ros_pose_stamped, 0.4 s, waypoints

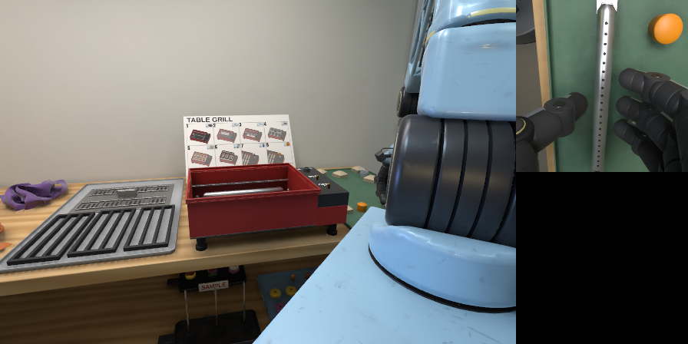R 179 -480 58, 0 0 -100, 77 -63 0, 29, tips 0 -27 176, 30 25 178, 0 25 178, -30 25 178. Base. Camera 66 360 372, 57 -76 -30, -80 -60 0
pose: {position: {x: 0.1788, y: -0.4797, z: 0.0585}, orientation: {x: 0.903, y: 0.429, z: 0.002, w: 0.002}}
gripper: {position: 0.0288}
thumb: {thumb_x: 0.0000, thumb_y: -0.0270, thumb_z: 0.1756}
index: {index_x: 0.0303, index_y: 0.0251, index_z: 0.1781}
middle: {middle_x: 0.0000, middle_y: 0.0251, middle_z: 0.1779}
ring: {ring_x: -0.0303, ring_y: 0.0247, ring_z: 0.1782}
base: {forward: 0.0000, left: 0.0000, turn_left: 0.000}

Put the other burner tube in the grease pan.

pose: {position: {x: 0.1779, y: -0.4811, z: 0.0277}, orientation: {x: 0.903, y: 0.429, z: -0.002, w: 0.001}}
gripper: {position: 0.0251}
thumb: {thumb_x: 0.0000, thumb_y: -0.0245, thumb_z: 0.1756}
index: {index_x: 0.0303, index_y: 0.0216, index_z: 0.1781}
middle: {middle_x: 0.0000, middle_y: 0.0221, middle_z: 0.1779}
ring: {ring_x: -0.0303, ring_y: 0.0213, ring_z: 0.1782}
